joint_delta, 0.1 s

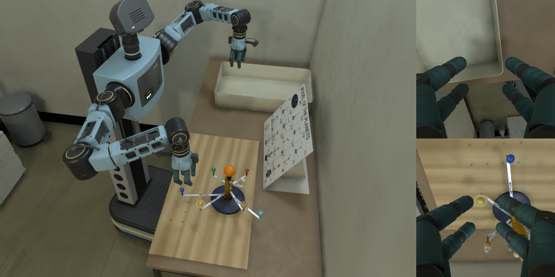R joints 99 81 -84 116 96 -98 -62, 415 -346 239, 8 1 -100, -15 99 0, 27, tips 18 -21 131, 19 22 131, -19 21 131, -19 -21 131. L joints 146 81 -128 114 104 -103 122, 387 370 272, 0 0 -100, 0 -100 0, 43, tips 19 30 131, 19 -29 131, -19 -29 131, -19 29 131. Torso joints 668. Base. Camera 738 -1008 1175, -24 66 -71, 94 34 0

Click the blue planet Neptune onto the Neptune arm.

done
